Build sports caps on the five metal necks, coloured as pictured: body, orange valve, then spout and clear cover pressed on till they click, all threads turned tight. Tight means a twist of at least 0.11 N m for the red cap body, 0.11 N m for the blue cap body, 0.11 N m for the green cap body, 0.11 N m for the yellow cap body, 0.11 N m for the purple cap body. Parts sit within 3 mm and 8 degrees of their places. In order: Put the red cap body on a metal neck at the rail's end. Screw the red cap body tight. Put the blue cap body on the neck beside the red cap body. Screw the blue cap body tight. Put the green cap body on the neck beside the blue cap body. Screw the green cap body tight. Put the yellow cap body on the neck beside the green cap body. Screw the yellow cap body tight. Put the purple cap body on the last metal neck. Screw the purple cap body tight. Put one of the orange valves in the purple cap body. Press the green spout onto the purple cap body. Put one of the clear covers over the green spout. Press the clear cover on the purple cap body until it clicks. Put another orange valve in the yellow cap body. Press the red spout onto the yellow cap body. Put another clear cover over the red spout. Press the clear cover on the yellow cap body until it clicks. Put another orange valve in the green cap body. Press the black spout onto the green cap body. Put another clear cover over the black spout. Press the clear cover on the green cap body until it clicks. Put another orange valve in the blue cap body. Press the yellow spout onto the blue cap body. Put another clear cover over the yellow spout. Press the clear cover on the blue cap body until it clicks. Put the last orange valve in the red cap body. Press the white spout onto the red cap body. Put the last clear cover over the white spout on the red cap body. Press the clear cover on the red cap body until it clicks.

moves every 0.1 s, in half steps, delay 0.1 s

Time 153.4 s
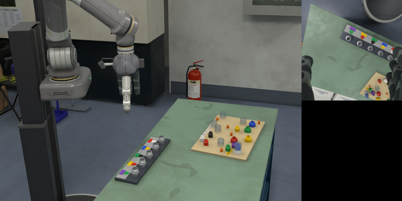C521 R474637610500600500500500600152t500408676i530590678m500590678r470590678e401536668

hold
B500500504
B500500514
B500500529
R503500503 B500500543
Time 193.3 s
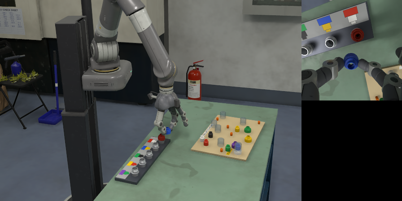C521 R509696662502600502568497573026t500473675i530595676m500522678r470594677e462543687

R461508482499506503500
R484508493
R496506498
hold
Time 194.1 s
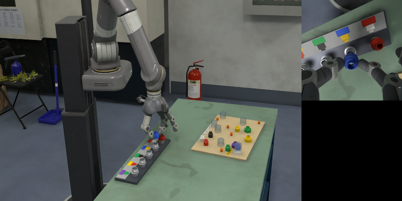C521 R499698657501600502572498569026t500473675i530595676m500522678r470594677e457543685

R499518498497500499500t500516495
R500532500
R500538500m500477491
R502534499
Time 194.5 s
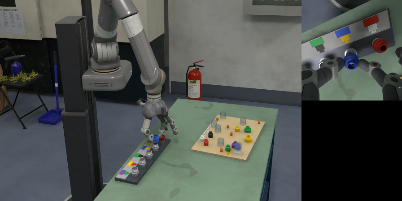C521 R498703657501600501572499569026t500474675i530595676m500523678r470594677e460545683

R500526500
R500516500
R498510501500504500500
R501504502500526500500
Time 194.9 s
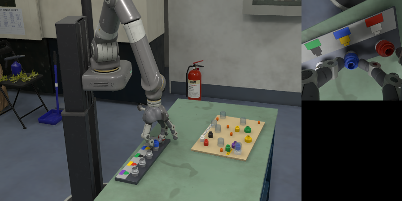C521 R498708656501600501573499569026t500474675i530595676m500522678r470594677e463549680

R501502502500552500500
R501502502500578500500
R500502500500598500500
R500502500500606500500
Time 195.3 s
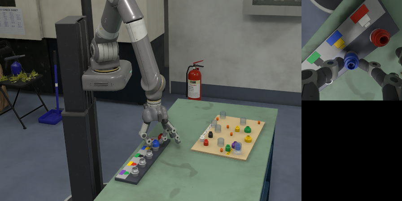C521 R498708656501600500596499530025t500473675i530595676m500522678r470594677e467549682

R501502502499608498500
R501502502499610498500
R501500502500610500500
R503500501500608500500
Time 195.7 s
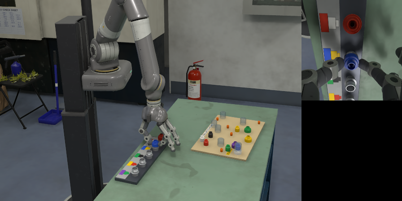C521 R498708656501600499587499450025t500473675i530595676m500522678r470594677e474548687

R503500501500608500500
R503500501500608500500
R503500501500608500500
R503500501499608498500
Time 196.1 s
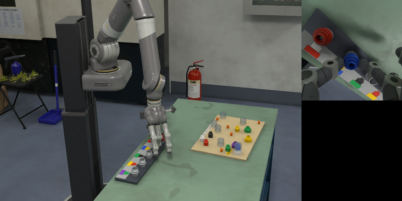C521 R498708656499600499523499403026t500473676i530595676m500522678r470594677e482548692

R503500501499608498500
R503500501500608500500
R503500501500608500500
R503498501500610500500
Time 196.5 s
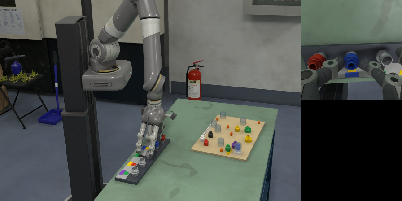C521 R497708657499600500444499417026t500473675i530595676m500522678r470594677e489550698

R502498499500610500500
R502500499500608500500e536514527
R502500499498606501500
R502498499498608501500
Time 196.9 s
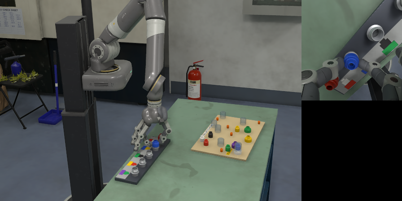C521 R498708657499600501401499485026t500473676i530595676m500522678r470594677e497553704

R502498499500604500500
R502500499500586500500
R501500497500566500500t500512496m500483494
R500498500500548500500t500504499m500494499
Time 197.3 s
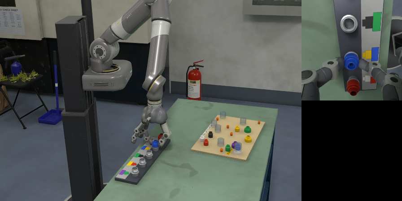C521 R498708657499600502416499554026t500474675i530595676m500522678r470594677e506558711

R500498500500532500500t500499500m500501500
R500500500500516500500t500498500m500502500
Rt500497500m500502499
Rt500496500m500503500
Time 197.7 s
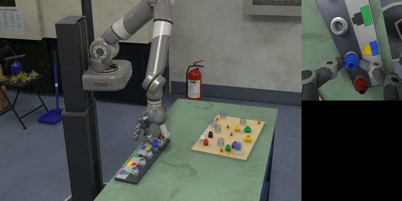C521 R498708657500600502429499570030t500472676i530595676m500525679r470594677e509560713

Rt500493500i500514492m500507499r500515492
Rt500496500i500517491m500506500r500522487
Ri500520488r500523486
Ri500516489r500516489
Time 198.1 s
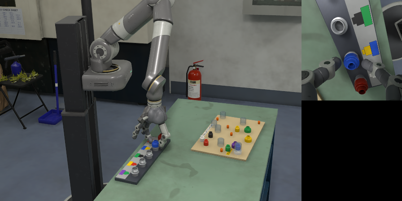C521 R498708657500600502428499570041t500466676i530609669m500531678r470610668e509560713

R499500503i500512490r500510492
Ri500508493
Rr500503497
Ri500503498r500504496
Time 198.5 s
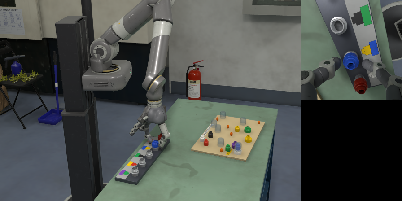C521 R498708657500600502428499570042t500466676i530623658m500532678r470621660e509559714

hold
R499500498500488500500r500505496
R499500498500464500500r500503497
R499500498501436502500r500503497
R500500500500412504500r500501499e473482479
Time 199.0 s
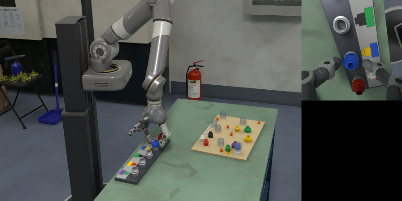C521 R498709657500600502420499560042t500466676i530625657m500532678r470624658e507559712

R502502499500398504500
R502502499499396506500
R500502500499396506500
R500502500499394506500
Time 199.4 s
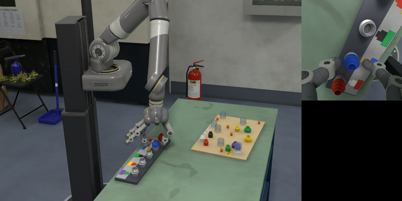C521 R498709657495600500401495491042t500466676i530625657m500532678r470625657e502555708

R500500500498394504500
R500500500498396501500
R498500501500396500500
R498500501500396500500
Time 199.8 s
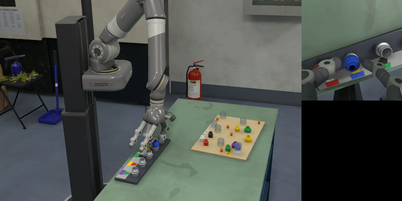C521 R498709657495600494439492421042t500466676i530625657m500532678r470625657e495551703

R500500500500396500500
R500500500500396500500
R500498500502396499500
R497498499502396499500
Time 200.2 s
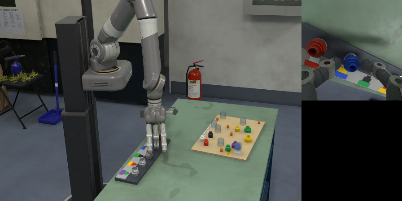C521 R498709657501600492515492401042t500466676i530625657m500532678r470625657e484548695

R497500499502396499500
R500500500500398500500
R499500498500398500500
R499500498502396499500
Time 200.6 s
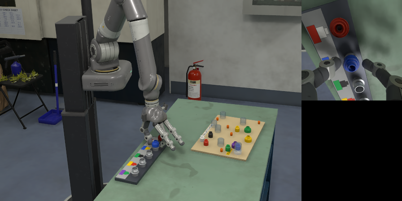C521 R498709657506600495581492442042t500466676i530625657m500532678r470625657e472547687

R499500498502396499500
R499500498500396500500
R500502500500406500500t500505500m500495500
R500500500500426500500
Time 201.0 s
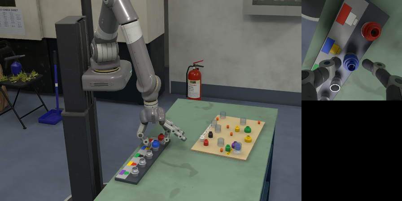C521 R498709657508600501598492519042t500466676i530625657m500532678r470625657e461549679

R500500500500446500500t500505500m500495500
R501500502500460500500t500505500m500495500
R500500500500476500500t500505500m500495500
Rt500500499m500495500
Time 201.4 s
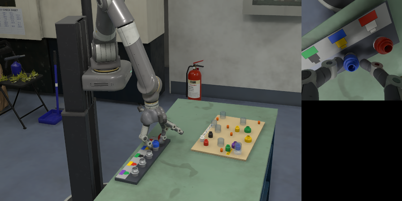C521 R498709657506600505579492561032t500471676i530625657m500526678r470625657e456551675

Rt500499500m500499500
Rt500508498i500498501m500488496r500497503
R502500499500500500500t500517495i500495504m500477491r500493506
R500500500500514500500t500523492i500493506m500469486r500493506
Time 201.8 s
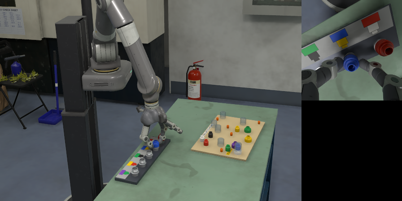C521 R498709657506600505577492563028t500472676i530624658m500523678r470625657e455552674

R500500500500540500500i500492506r500492506
R501498502500570500500i500492506m500469486r500492506
R501498502500596500500i500492506r500492506
R501500502500610500500i500492505r500492505
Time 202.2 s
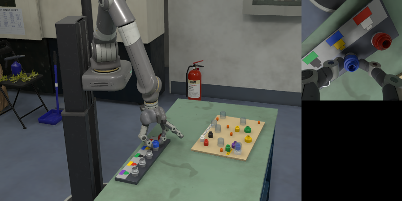C521 R498709657507600503592492538025t500474676i530615665m500522678r470615665e459550677

R501498502500614500500i500492505r500492505
R501498502500614500500i500492505r500492505
R501500502499612498500t500521492i500492505r500492505
R501498502499612498500i500492505r500493504
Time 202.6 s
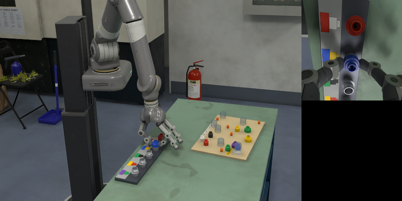C521 R498709657507600497589493455025t500474676i530606671m500522678r470606671e469548684

R503498501500614500500
R503500501500614500500
R501498502500614500500
R501498502500614500500r500498501
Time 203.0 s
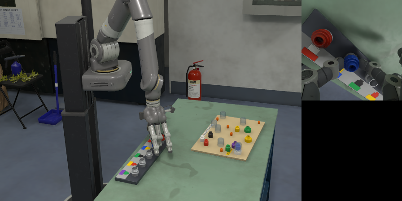C521 R498710657502600493523492403025t500474676i530598675m500522678r470599675e481548693

R503500501501614502500
R501500502501614502500
R501500502498614501500e554520542
R501498502498612501500
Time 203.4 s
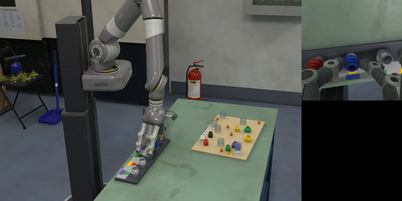C521 R498710657496600495440493420025t500475676i530598676m500522678r470598675e494551702

R500500500500612500500
R501500502500614500500
R501498502501614502500
R501500502501602502500
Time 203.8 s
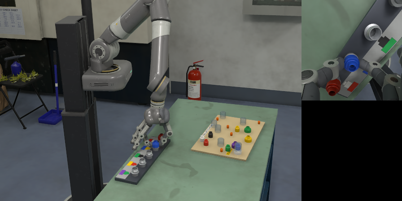C521 R498710656493600499400493495025t500475676i530598676m500522678r470598676e505557710

R501500502500580500500
R499498503500558500500t500510497m500483494
R499498503500542500500t500499500m500499500
R501500502500528500500t500499500m500501500
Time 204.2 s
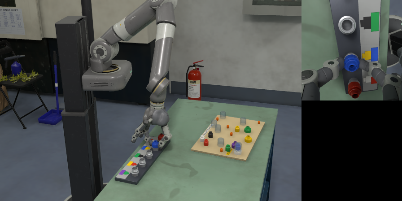C521 R498710656494600504417492555025t500475676i530598676m500523678r470598676e512563714

Rt500497500m500502500
R499500503t500497500m500503500
Rt500493500i500508496m500507500r500508496
Ri500515491m500506499r500516491
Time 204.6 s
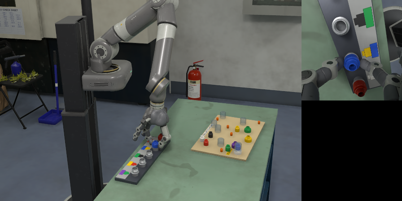C521 R498710657494600505425493565031t500472676i530598676m500526679r470598676e513564715

Rt500496500i500514491r500520487
Ri500511492r500515489
R499500498500496500500i500511492r500510492
R499500498500474500500i500511491r500509492
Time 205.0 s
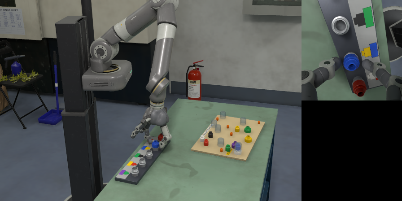C521 R498710657494600505424492565042t500466676i530613667m500532678r470615665e513564715

R500500500500446500500r500508493
R498500501500418500500i500505496
R498500501500396500500e462468476
R500498500500388500500r500504496
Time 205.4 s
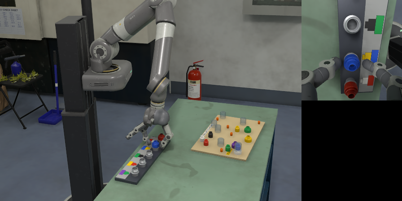C521 R498710657493600503406492532043t500466676i530623658m500532678r470621660e510561713

R501498502500388500500
R501500502500388500500
R500500500500388500500r500504496
R499500498500388500500r500503497
